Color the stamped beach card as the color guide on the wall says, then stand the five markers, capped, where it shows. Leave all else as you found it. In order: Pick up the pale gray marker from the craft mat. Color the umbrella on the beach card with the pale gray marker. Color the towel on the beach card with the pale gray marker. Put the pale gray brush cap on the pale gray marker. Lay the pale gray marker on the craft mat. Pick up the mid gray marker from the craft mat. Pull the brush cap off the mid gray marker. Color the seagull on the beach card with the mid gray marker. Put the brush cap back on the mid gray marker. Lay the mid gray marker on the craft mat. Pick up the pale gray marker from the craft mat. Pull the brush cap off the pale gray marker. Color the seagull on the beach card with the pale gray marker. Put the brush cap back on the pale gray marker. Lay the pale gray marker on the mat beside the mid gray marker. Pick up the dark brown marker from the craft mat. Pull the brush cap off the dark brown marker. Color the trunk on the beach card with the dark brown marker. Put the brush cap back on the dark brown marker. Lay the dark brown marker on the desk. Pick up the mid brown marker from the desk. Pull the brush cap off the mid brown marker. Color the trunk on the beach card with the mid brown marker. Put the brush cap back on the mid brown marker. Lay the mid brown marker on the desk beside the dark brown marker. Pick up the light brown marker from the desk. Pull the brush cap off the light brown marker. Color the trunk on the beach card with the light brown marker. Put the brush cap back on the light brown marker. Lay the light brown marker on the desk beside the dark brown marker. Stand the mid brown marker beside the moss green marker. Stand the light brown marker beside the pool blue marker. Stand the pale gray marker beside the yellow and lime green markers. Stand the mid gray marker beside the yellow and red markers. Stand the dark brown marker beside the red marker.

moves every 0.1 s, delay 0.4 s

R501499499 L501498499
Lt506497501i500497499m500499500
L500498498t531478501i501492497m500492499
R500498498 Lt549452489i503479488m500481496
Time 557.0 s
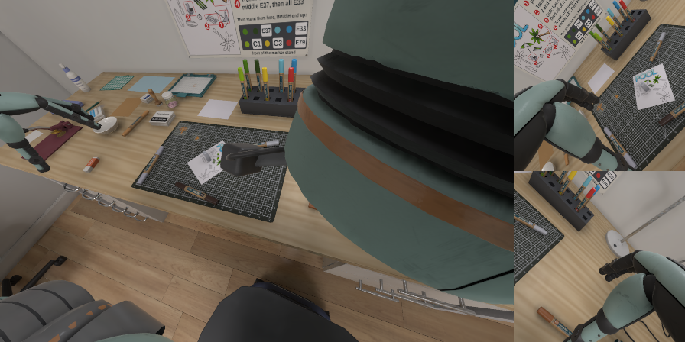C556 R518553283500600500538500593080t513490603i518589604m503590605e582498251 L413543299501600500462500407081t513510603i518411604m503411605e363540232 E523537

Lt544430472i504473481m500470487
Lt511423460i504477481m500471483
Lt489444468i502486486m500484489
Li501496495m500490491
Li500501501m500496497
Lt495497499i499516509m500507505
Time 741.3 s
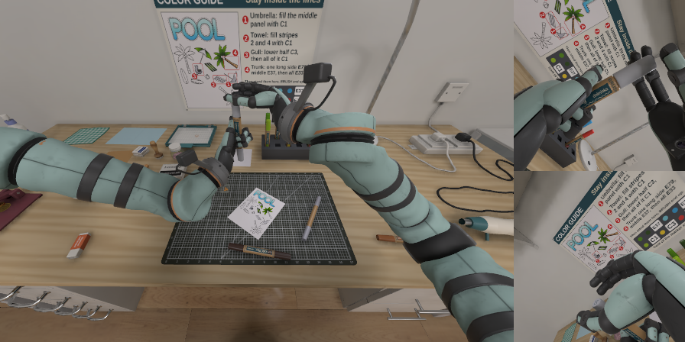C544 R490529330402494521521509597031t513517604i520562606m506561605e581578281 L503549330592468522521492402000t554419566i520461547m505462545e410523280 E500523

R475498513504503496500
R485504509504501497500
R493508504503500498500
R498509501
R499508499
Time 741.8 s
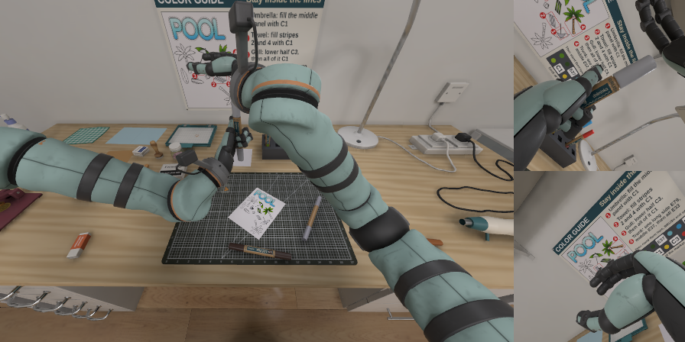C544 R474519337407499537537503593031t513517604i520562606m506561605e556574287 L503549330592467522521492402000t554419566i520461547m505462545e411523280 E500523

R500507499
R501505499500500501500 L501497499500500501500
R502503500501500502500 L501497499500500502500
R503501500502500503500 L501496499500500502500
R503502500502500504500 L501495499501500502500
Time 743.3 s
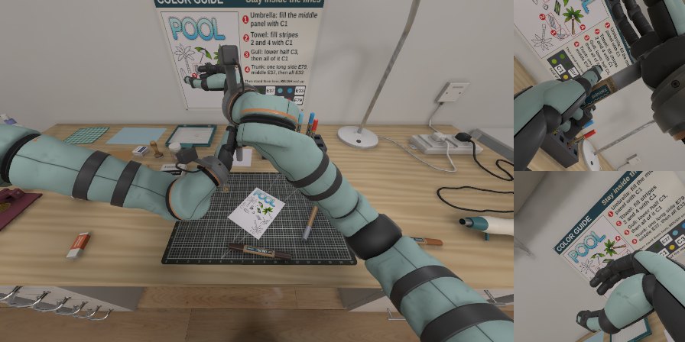C544 R472525340407497537537499593031t513517604i520562606m506561605e554578285 L503548330593470523521492403000t553419566i519461547m505462545e410521280 E500523

R500503500501500504500 L501496499501500503500
R499501499500500502500 L501498499501500501500
R499499498501500501500e503499500 L500502499500500501500
R500498498501499501500 L500507498499500501500
R505497496500499501500 L500510498
R511498493 L500509499
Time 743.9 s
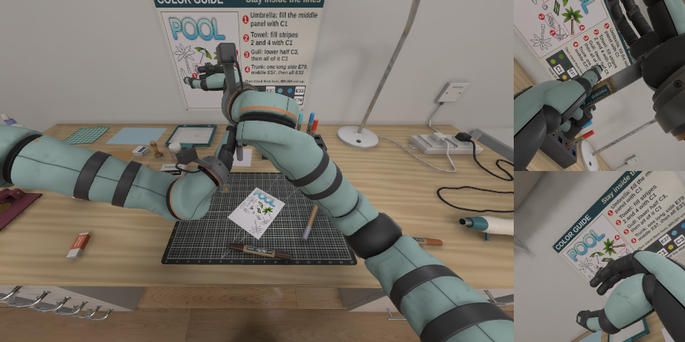C544 R471525340407500537537499593031t513517604i520562606m506561605e554577285 L503548330592469522521493403000t553419566i519461547m505462545e410522280 E500523

R520497489 L501505499
R528497485501500501500
R534498481e526511495 L501499499500500500500
R536499480e529510494
R528506484e525513491 L500499499
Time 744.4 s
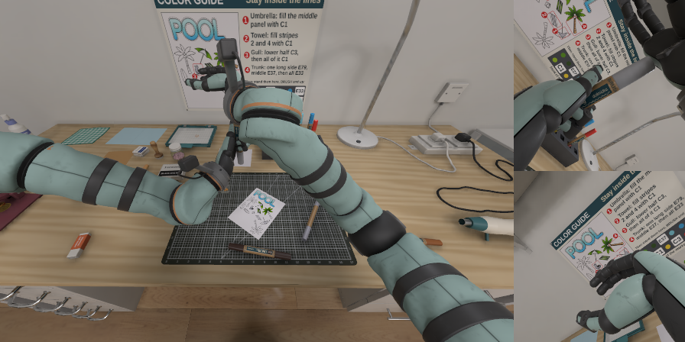C544 R472526339407502536536500593031t513517604i520562606m506561605e556576286 L503551330592468522521492403000t554419566i520461547m505462545e411525281 E500523

R518514490e519515489
R509519495e513517489
R502522498e508517489
R500518499
R500511498
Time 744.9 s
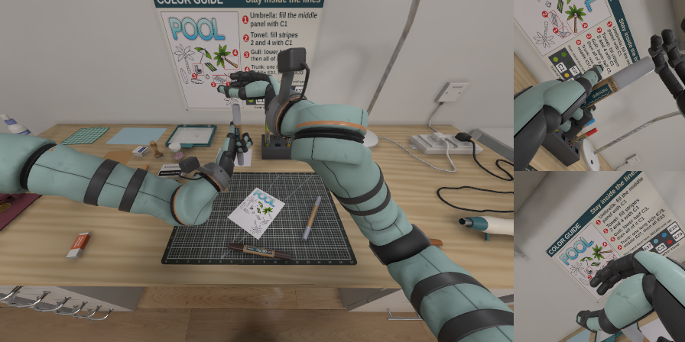C544 R489527330407501537537499593031t513517604i520562606m506561605e568583282 L503552330592468522521492402000t554419566i520461547m505462545e410525281 E500523

R500505498
hold
hold
hold
hold
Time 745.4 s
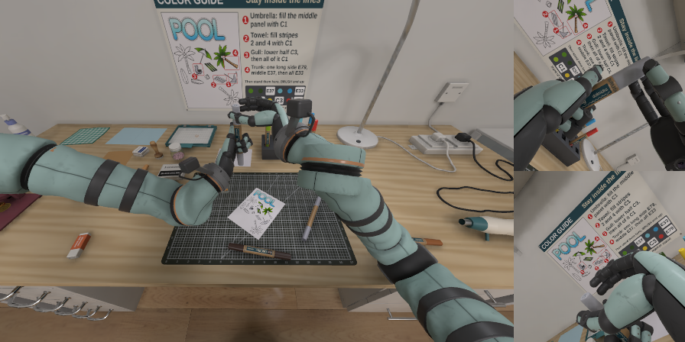C544 R492537329407501537537499593031t513517604i520562606m506561605e572591277 L503552330592468522521492403000t554419566i520461547m505462545e411525281 E500523

hold
R501498499
hold
hold
R500498499
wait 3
Rt500503500i500496500m500497500
Rt500505500i500494500m500495500
Rt500505500i500494500m500495500
Rt500505500i500494500m500495500
Rt500504500i500494500m500494500
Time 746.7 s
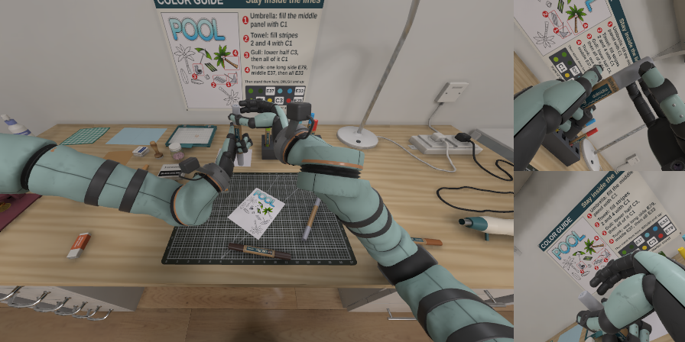C544 R492537329407501536536499593031t513517604i520562606m506561605e572591277 L503552330592468522521492403000t554419566i520461547m505462545e411526281 E500523

Rt500504500i500494500m500494500
Rt500504500i500494500m500494500
Rt500504500i500494500m500494500
Rt500505500i500494500m500494500
Rt500501499i500498499m500498499
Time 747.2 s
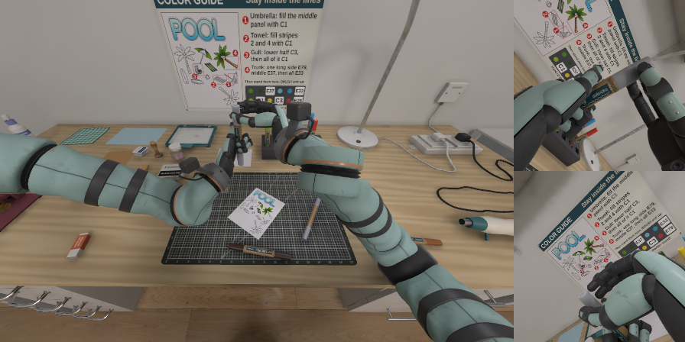C544 R492537329407501536536499593018t513523604i520553606m506554606e572591277 L503552330592468522521492403000t554419566i520461547m505462545e411526281 E500523

Rt500507498i499496498m499497498 Li500496499
Rt501513496i498494497m499495497 Li500497499m500496498
Rt502517494i498493497m499493496
R500496498t502516495
R500495498i498492497
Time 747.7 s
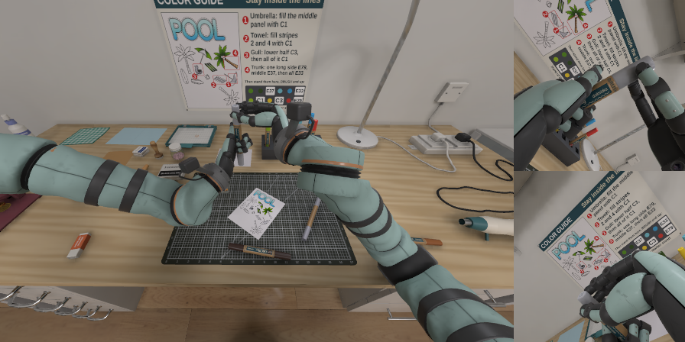C544 R492537329407501536536499593009t513526605i521547606m506548606e573591277 L502552330592468522521492403000t554419566i520461547m505462545e411526281 E500523

R500495499 Lm499497499
Li500498499
Li500497499
hold
hold
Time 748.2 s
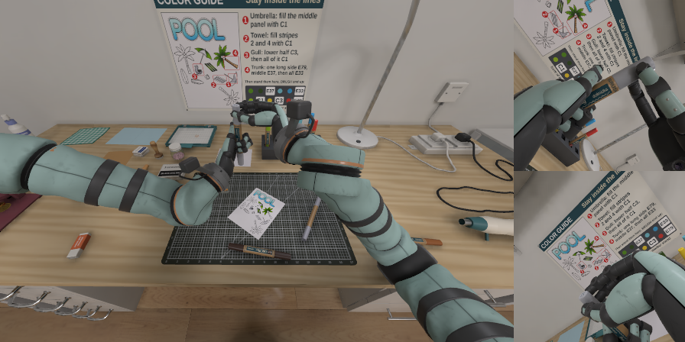C544 R492537329407501536536499593007t512527604i520547605m505547605e572590277 L503552330592468522521493403000t554419566i519461547m505462545e411525281 E500523

Li500499499m500499499
Li500499513m500500515
Li500490528m500489535
Li500481533m500482538
Li501476526m500473531
Li501484512m500483513
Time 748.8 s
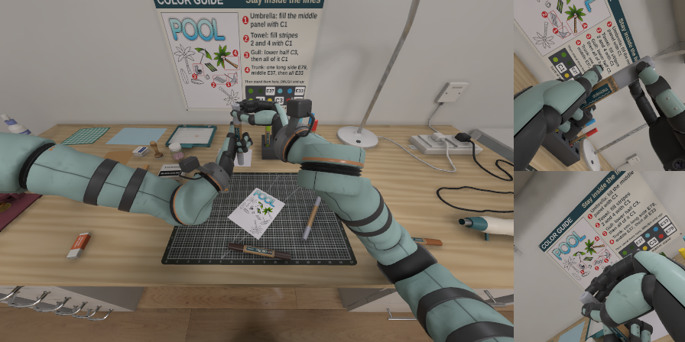C544 R492537329407501536536499593007t512527604i520547605m505547605e572590277 L503552330592469522521493403000t554419566i519462547m504462545e411525281 E500523

Li500494502
Li500501499m500500499
hold
hold
hold
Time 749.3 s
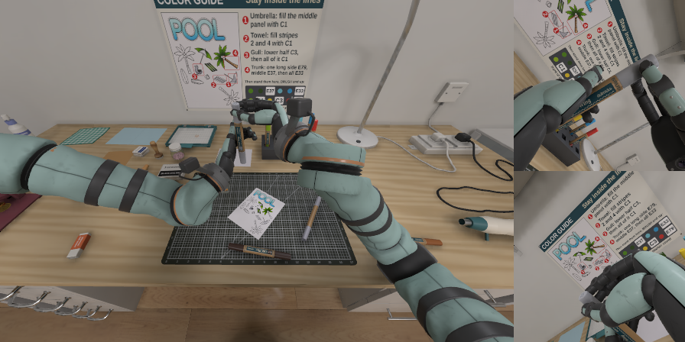C544 R492536329407501536536499593007t512527604i520547605m505548605e572590277 L503552330592468522521492403000t554420567i519441584m504440588e411525281 E500523

hold
L498498500
L494498502
L487498504e493498496
L480498507e491497494
L479498508
R500498498 L484498505
L491499502
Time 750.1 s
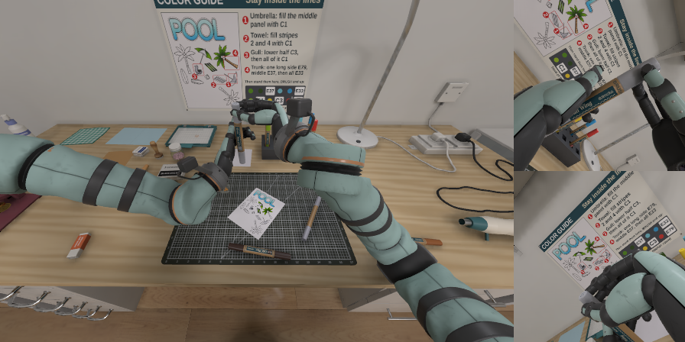C544 R492536329407501536536499593007t512527604i520547605m505548605e572590277 L501552330592468522521492403000t554420567i519443583m504441587e410525281 E500523

L497498501
L500498500
hold
hold
hold
